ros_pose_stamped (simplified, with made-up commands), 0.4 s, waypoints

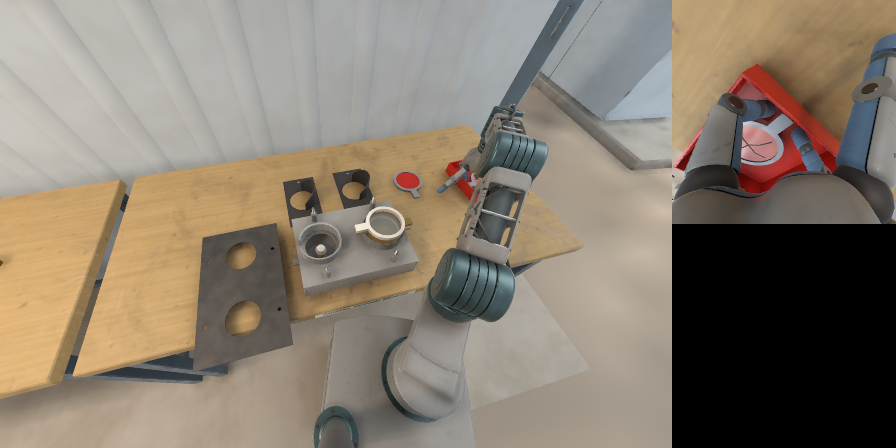R 716 -244 25, 5 -10 -99, 91 42 0, 39, tips 0 -29 157, 124 0 138, 0 29 157, -124 0 138. Base. Head 7 55. Camera 11 172 686, 56 7 -82, 13 -99 0
pose: {position: {x: 0.7165, y: -0.2441, z: 0.0247}, orientation: {x: 0.536, y: 0.842, z: -0.028, w: 0.046}}
gripper: {position: 0.0393}
thumb: {thumb_x: 0.0000, thumb_y: -0.0291, thumb_z: 0.1572}
index: {index_x: 0.1237, index_y: 0.0000, index_z: 0.1385}
middle: {middle_x: 0.0000, middle_y: 0.0292, middle_z: 0.1573}
ring: {ring_x: -0.1237, ring_y: 0.0000, ring_z: 0.1385}
base: {forward: 0.0000, left: 0.0000, turn_left: 0.000}
head: {pan: 0.131, tilt: 0.966}

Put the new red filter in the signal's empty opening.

pose: {position: {x: 0.7157, y: -0.2317, z: 0.0712}, orientation: {x: 0.500, y: 0.865, z: -0.026, w: 0.042}}
gripper: {position: 0.0728}
thumb: {thumb_x: 0.0000, thumb_y: -0.0509, thumb_z: 0.1572}
index: {index_x: 0.1229, index_y: 0.0000, index_z: 0.1389}
middle: {middle_x: 0.0000, middle_y: 0.0510, middle_z: 0.1574}
ring: {ring_x: -0.1233, ring_y: 0.0000, ring_z: 0.1391}
base: {forward: 0.0004, left: 0.0000, turn_left: 0.000}
head: {pan: 0.129, tilt: 0.965}
